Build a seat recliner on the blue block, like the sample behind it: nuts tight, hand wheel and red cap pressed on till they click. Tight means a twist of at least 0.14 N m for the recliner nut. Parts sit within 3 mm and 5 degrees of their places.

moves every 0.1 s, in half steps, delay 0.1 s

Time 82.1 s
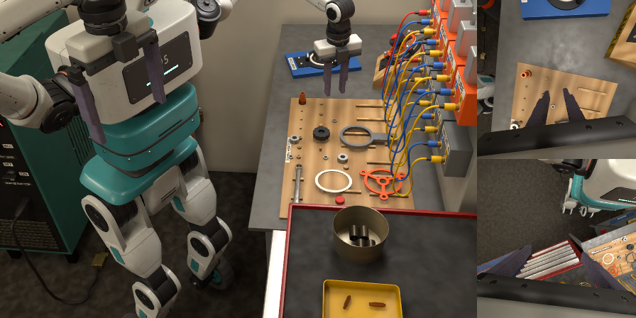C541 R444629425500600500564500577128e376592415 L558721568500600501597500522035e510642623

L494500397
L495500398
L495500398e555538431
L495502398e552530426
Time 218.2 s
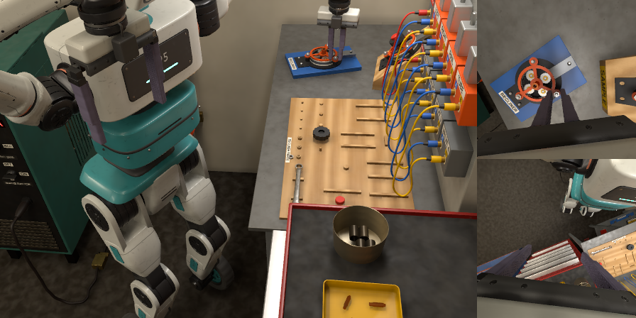C541 R444629425500600500564500577128e376590414 L568727630500600501598500480021e494649632

L500500500500386500500
L500500500500386500500
L500500500500388500500e500502500
L500500500500388500500
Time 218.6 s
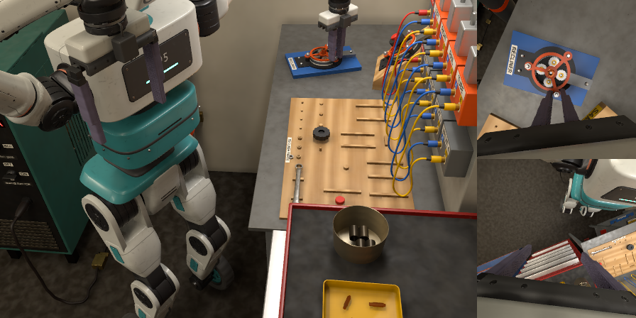C541 R444629425500600500564500577128e376590414 L568727630500600500578500562021e494649632

L500500500500386500500
L500500500500386500500e498506499
L500500500500388500500
L500500500500388500500
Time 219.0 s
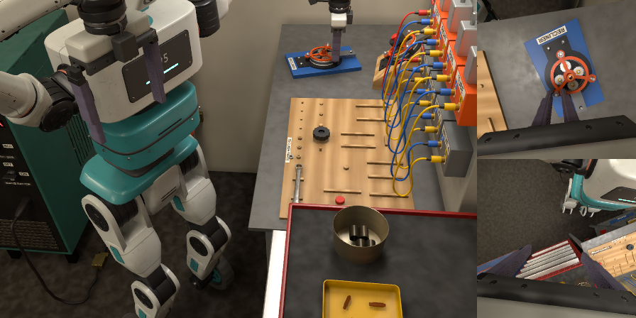C541 R444628425500600500564500577128e376591415 L568727630500600500503500600021e494650632

L500500500500386500500
L501500498500386500500
L500500500500386500500e500502500
L500500500501388498500
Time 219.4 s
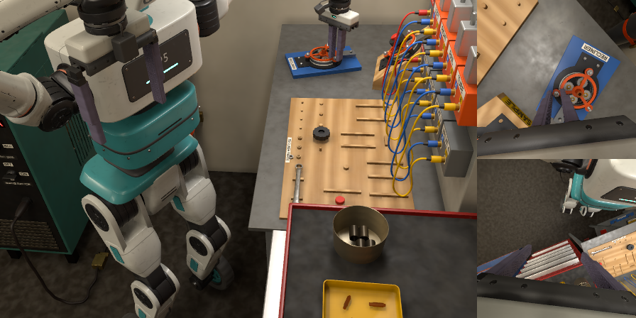C541 R444629425500600500564500577128e376591415 L568727630499600500425499566021e494649632

L500500500501388498500
L498500499500386500500e500502500
L500500500500386500500
L500500500500388500500
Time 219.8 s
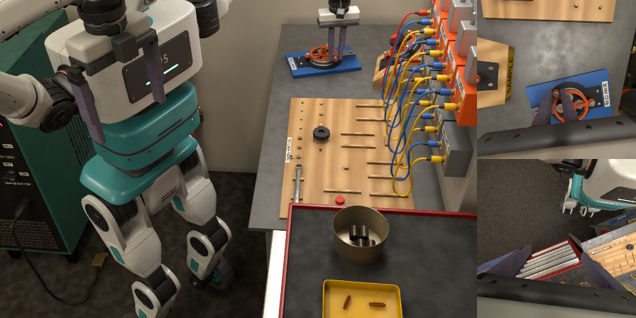C541 R444629425500600500564500577128e376591415 L568727630499600501403500475021e494649632

L500500500500396500479e498504499
L500500500501434498500
hold
L499500502500498500500
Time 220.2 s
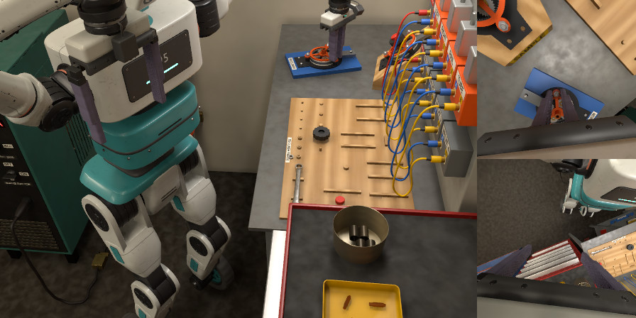C541 R444629425500600500564500577128e376591415 L568727630500600501428501431012e494650632

L500500500
hold
L500500500500508500500
L500500500500544500500
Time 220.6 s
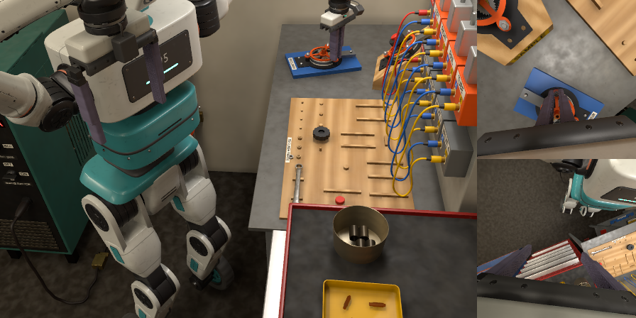C541 R444629425500600500564500577128e376591415 L568727630500600501426500433012e494650632

L500500500500584500500
L500500500499602502500
L500500500499604502500e498506499
L500500500500604500500
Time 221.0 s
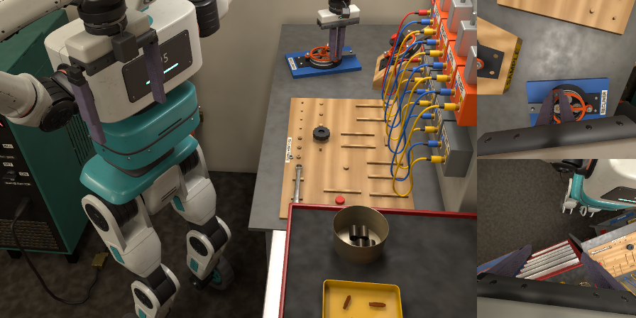C541 R444629425500600500564500577128e376591415 L568727630500600500401500488012e494649632

L500500500500604500500
L500500500499604502500
L500500500499604502500
L500500500500606500500e500504500
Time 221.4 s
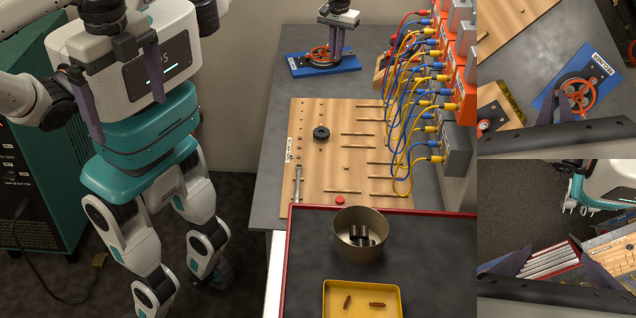C541 R444629425500600500564500577128e376591415 L568727630500600500429500570012e494649632

L500500500500606500500
L498500499500604500500
L498500499500604500500
L500500500500604500500e503504499
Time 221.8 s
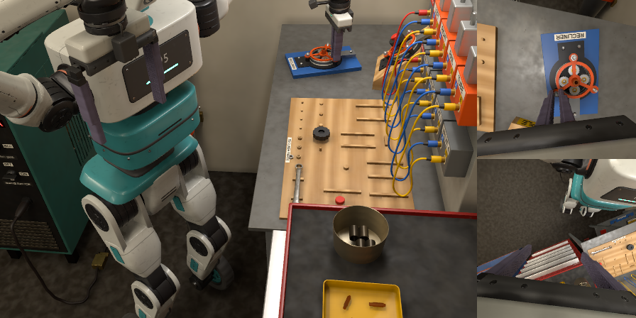C541 R444629425500600500564500577128e376591415 L568727630500600500492500600012e494649632

L500500500500604500500
L500500500500604500500
L500500500502604501500
L500500500502606501500e498502499
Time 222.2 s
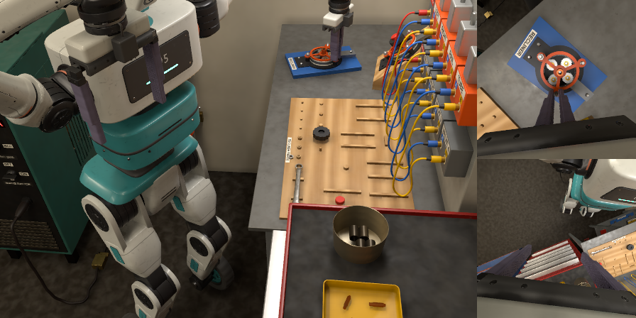C541 R444629425500600500564500577128e376591415 L568727630500600500573500568012e494649632

L500500500500606500500
L500500500500604500500
L500500500499596502500
L500500500499560502500
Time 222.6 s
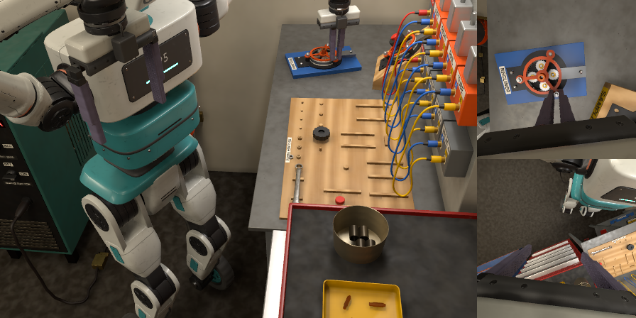C541 R444629425500600500564500577128e376591415 L568727630500600500600500505012e494649632

L500500500500520500500
hold
hold
L500500500500522500500e503508499
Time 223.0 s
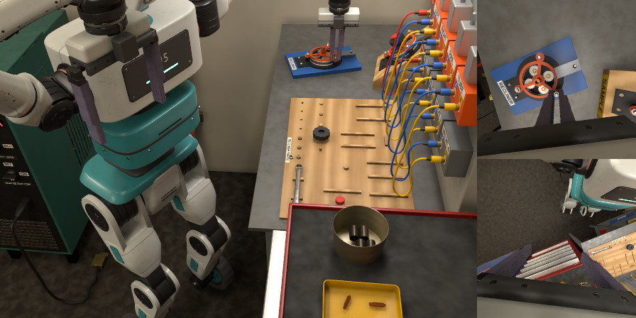C541 R444629425500600500564500577128e376591415 L568727630500600500599500488012e494649632

L500500500500542500500
L500500500500548500500
L500500500500550500500
L500500500500550500500
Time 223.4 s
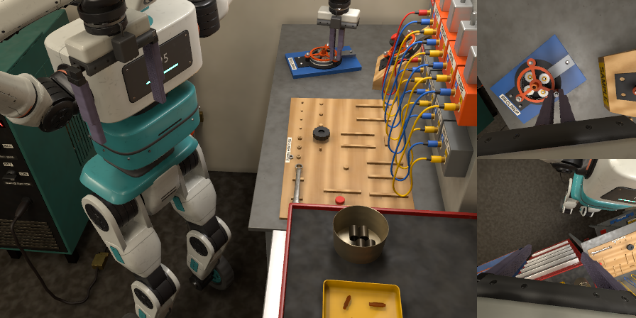C541 R444629425500600500564500577128e376591415 L568727630500600500591500459012e494649632

L500500500500548500500
L500500500500536500500
L500500500500524500500
L500500500500498500500
